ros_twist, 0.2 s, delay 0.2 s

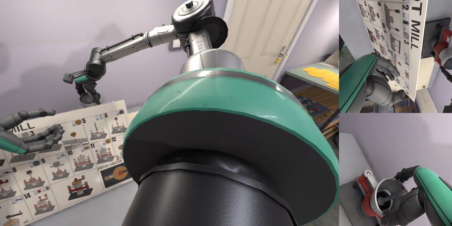R 521 -523 193, 6 -9 -99, 96 -25 8, 84, tips 15 -3 124, 24 96 126, 6 97 125, -10 43 56, -22 41 51. L 420 -287 283, -27 -95 -17, 1 -18 98, 30, tips 15 -24 124, 21 -69 126, 4 -69 125, -12 -70 122, -28 -72 109. Base. Head -73 38. Camera 44 -83 565, 20 -76 -62, -96 -29 4

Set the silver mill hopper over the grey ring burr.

right_twist: {linear: {x: 0.013, y: -0.004, z: -0.012}, angular: {x: 0.12, y: 0.10, z: 0.00}}
right_gripper: {position: 0.069}
right_thumb: {thumb_x: 0.000, thumb_y: 0.000, thumb_z: 0.000}
right_index: {index_x: 0.000, index_y: 0.000, index_z: 0.000}
right_middle: {middle_x: 0.000, middle_y: 0.000, middle_z: 0.000}
right_ring: {ring_x: 0.000, ring_y: 0.000, ring_z: 0.000}
right_little: {little_x: 0.000, little_y: 0.000, little_z: 0.000}
left_twist: {linear: {x: 0.000, y: 0.000, z: 0.000}, angular: {x: 0.00, y: 0.00, z: 0.00}}
left_gripper: {position: 0.030}
left_thumb: {thumb_x: 0.000, thumb_y: 0.000, thumb_z: 0.000}
left_index: {index_x: 0.000, index_y: 0.000, index_z: 0.000}
left_middle: {middle_x: 0.000, middle_y: 0.000, middle_z: 0.000}
left_ring: {ring_x: 0.000, ring_y: 0.000, ring_z: 0.000}
left_little: {little_x: 0.000, little_y: 0.000, little_z: 0.000}
cmd_vel: {linear: {x: 0.000, y: 0.000}, angular: {z: 0.00}}
head: {pan: 0.00, tilt: 0.00}
